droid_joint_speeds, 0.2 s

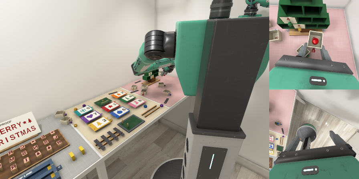R joints 129 58 -108 112 -65 98 -128, 492 -304 1244, 0 0 -100, 0 -100 0, 110. L joints 55 24 -66 81 19 -95 92, 724 211 885, 44 44 -79, 70 -72 -1, 47. Torso joints 698. Base. Camera -631 201 1366, 88 20 -43, 20 -98 -6

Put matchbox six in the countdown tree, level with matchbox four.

[0.00, 0.00, 0.00, 0.00, 0.00, 0.00, 0.00, 0.00, 0.18, -0.39, 0.14, -0.80, -0.05, -0.10, 0.18, 0.60, 0.000, 0.000, 0.000, 0.00]
